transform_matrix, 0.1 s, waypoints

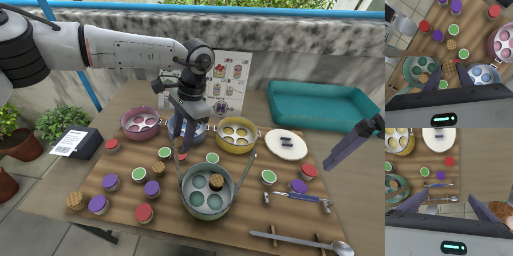R 362 -344 224, 0 0 -100, -26 -97 0, 128. L 464 81 150, -14 16 -98, 77 64 0, 46. Base. Camera 150 9 548, 69 8 -72, 11 -99 0
right matrix: 0.967 -0.256 0.000 0.362 -0.256 -0.967 -0.004 -0.344 0.001 0.004 -1.000 0.224; gripper: 0.128
left matrix: -0.624 0.769 -0.135 0.464 0.752 0.639 0.164 0.081 0.212 0.000 -0.977 0.150; gripper: 0.046
base: 0.000 0.000 0.000

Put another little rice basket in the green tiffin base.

right matrix: 0.967 -0.256 0.001 0.361 -0.256 -0.967 -0.002 -0.344 0.001 0.002 -1.000 0.224
left matrix: -0.644 0.752 -0.140 0.401 0.735 0.659 0.157 0.014 0.210 -0.002 -0.978 0.170; gripper: 0.042
